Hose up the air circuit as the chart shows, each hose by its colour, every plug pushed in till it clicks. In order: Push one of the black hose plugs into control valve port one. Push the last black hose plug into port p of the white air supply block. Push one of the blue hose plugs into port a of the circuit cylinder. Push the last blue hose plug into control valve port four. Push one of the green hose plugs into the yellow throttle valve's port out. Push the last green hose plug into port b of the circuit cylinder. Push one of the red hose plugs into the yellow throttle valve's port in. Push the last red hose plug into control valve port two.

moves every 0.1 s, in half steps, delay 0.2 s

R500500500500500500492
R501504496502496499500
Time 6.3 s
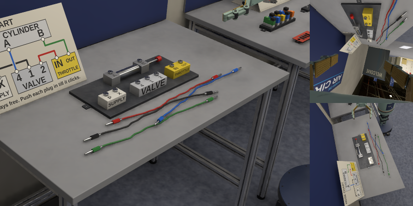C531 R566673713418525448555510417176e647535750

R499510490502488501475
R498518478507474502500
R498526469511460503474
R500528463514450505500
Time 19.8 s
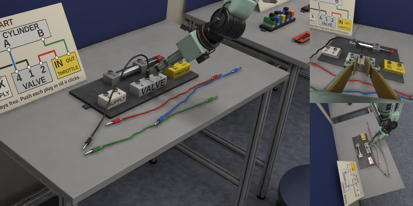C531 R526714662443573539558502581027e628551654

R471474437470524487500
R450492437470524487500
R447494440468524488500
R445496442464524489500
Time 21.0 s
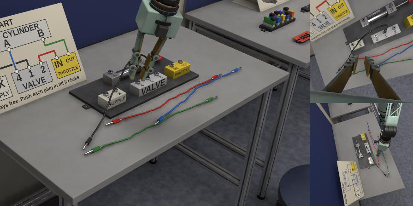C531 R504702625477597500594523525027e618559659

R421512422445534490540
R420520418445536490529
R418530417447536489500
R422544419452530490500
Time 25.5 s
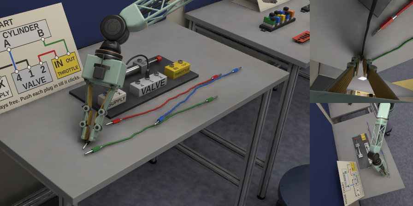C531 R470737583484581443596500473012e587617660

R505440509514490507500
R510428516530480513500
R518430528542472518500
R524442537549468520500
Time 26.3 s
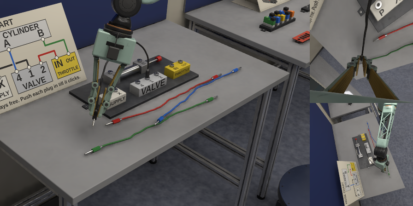C531 R476717593479593469597523504012e596596655

R531482546554468523500
R529482546554468523500
R527484547551470521500
R526486545549472520500
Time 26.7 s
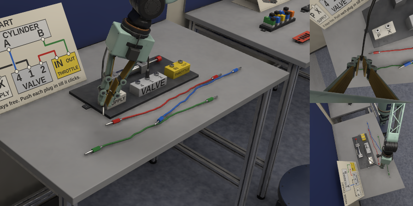C531 R482713602468594494588532536012e606582649

R528486542544474519500
R525486541543474520500
R525484539540476518500
R522486537540478518500
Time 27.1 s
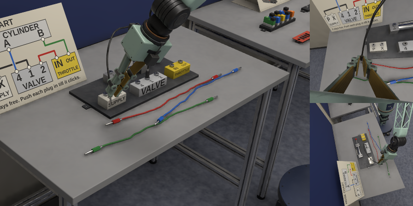C531 R488710612453587514572529563012e615572644

R522486542538478517500
R518488545538476517500
R510488551538476517500
R498492554536478519500
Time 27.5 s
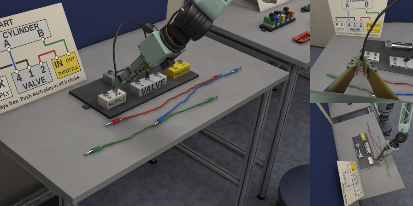C531 R493707620439576525556518581012e621565641

R472508551531482516500
R445530542522488511500
R443548528512494505500
R468546513
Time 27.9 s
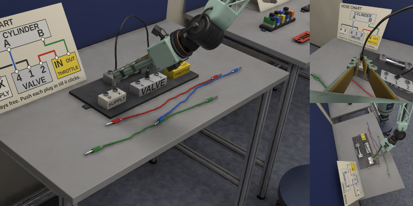C531 R490707631428562530541504591012e621565641

R494526502
R500512500
hold
hold
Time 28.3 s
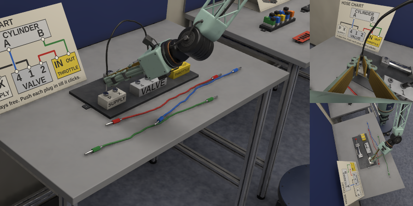C531 R484715633426560531540502592012e615573641

hold
hold
hold
hold
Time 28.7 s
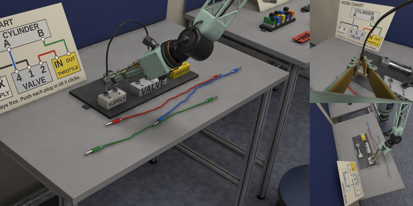C531 R484715634426560531540502592012e615574641

hold
R500502500
R500506500
R500510500
R500510500
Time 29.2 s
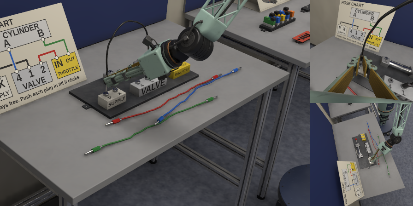C531 R484715634426560531540502592012e614574641

R500510500
R500510500
R500512500
R500512500
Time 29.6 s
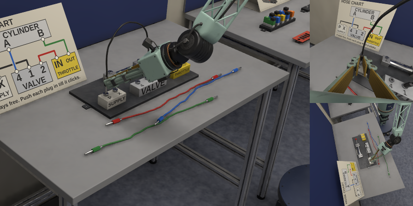C531 R484717634426560531540502592012e614575641

R500512500
R500510500
R500512500
R500514500
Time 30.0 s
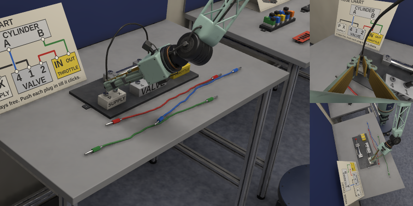C531 R484719634426560531540502592012e613577640

R500516500
R500514500500500500500
R500514500
R500516500
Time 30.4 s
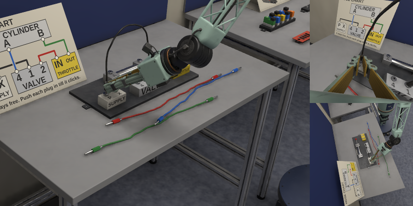C531 R484721634426560531540502592012e612578640

R499520502
R499522502
R499520502
R500520500
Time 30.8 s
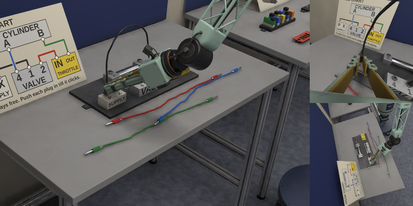C531 R484723633425559531540502592012e612579639

R500518500
hold
hold
R501510502
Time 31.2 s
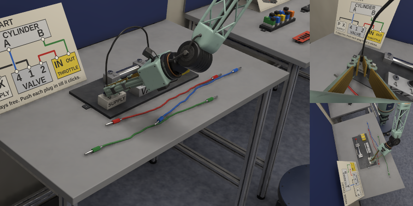C531 R484724633425558531540502592012e611581639

R501506502
hold
hold
hold
R500502500
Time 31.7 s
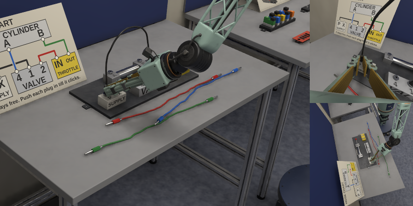C531 R484724633425559531540502592012e611580639

R500498500499500498516
hold
hold
hold
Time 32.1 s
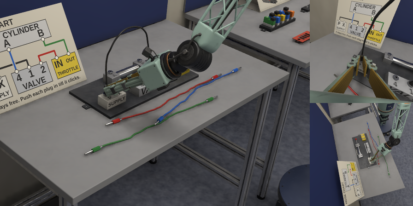C531 R484724633426559531540502592012e611580639

hold
hold
R502498499
R513490494
R528478488
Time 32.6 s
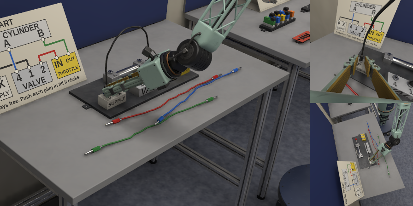C531 R484724634426560531540502592028e611580640

R547462481493504498500
R556452477484510494500
R553456480472520489500
R541464485460530484500
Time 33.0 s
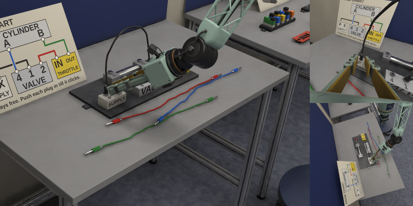C531 R489720631426560530540503592028e615575639

R530474490453532479500
R527472491451532480500
R523476492452530482500
R522480490454528481500
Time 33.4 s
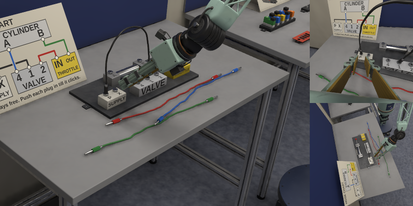C531 R499712628436573525556521580028e623562643

R521484492456526483500
R521488494458524484506
R524492496460524484500
R524494498461522486509
